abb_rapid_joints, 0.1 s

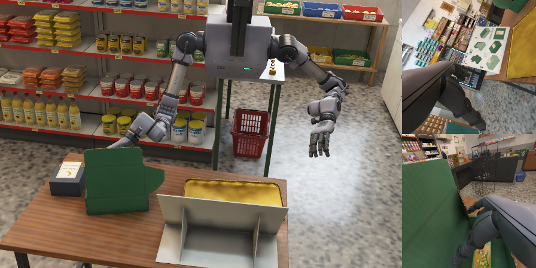R joints 18 14 94 -22 -70 100, 609 -449 170, 68 7 -73, 10 -99 0, 67, tips 15 -12 123, 25 97 126, 5 43 74, -11 40 66, -27 38 59. L joints -18 54 133 26 -35 -5, 480 345 223, 61 14 -78, -65 66 -38, 96, tips 15 12 123, 26 -105 124, 5 -106 125, -16 -106 122, -40 -102 103. Torso joints 451. Base. Camera 1900 -87 1137, -86 -3 -52, -5 100 4
T_ROB_R: MoveAbsJ [17.5,14.1,93.6,-21.8,-69.6,99.9], vmax, fine, tool0;
T_ROB_R: g_MoveTo 67.4;
T_ROB_R: Set_thumb [15.1,-12.4,122.8];
T_ROB_R: Set_index [25.0,96.6,126.4];
T_ROB_R: Set_middle [5.0,43.3,74.0];
T_ROB_R: Set_ring [-11.3,40.1,66.0];
T_ROB_R: Set_little [-27.1,37.7,59.4];
T_ROB_L: MoveAbsJ [-18.5,53.8,132.8,25.7,-35.2,-5.0], vmax, fine, tool0;
T_ROB_L: g_MoveTo 96.0;
T_ROB_L: Set_thumb [15.0,12.0,123.1];
T_ROB_L: Set_index [25.9,-105.4,124.4];
T_ROB_L: Set_middle [5.0,-106.2,125.3];
T_ROB_L: Set_ring [-16.1,-106.3,121.7];
T_ROB_L: Set_little [-39.7,-102.0,103.2];
Set_torso [450.7];
Set_base [0.0,0.0,0.0];

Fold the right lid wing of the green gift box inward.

T_ROB_R: MoveAbsJ [16.0,15.4,94.1,-15.3,-62.9,94.6], vmax, fine, tool0;
T_ROB_R: g_MoveTo 65.6;
T_ROB_R: Set_thumb [15.0,-12.3,122.8];
T_ROB_R: Set_index [25.1,93.0,127.2];
T_ROB_R: Set_middle [5.0,43.3,73.9];
T_ROB_R: Set_ring [-11.2,40.0,65.7];
T_ROB_R: Set_little [-26.5,37.1,59.8];
T_ROB_L: MoveAbsJ [-18.5,53.9,132.8,25.6,-35.1,-4.9], vmax, fine, tool0;
T_ROB_L: Set_thumb [15.0,11.9,123.1];
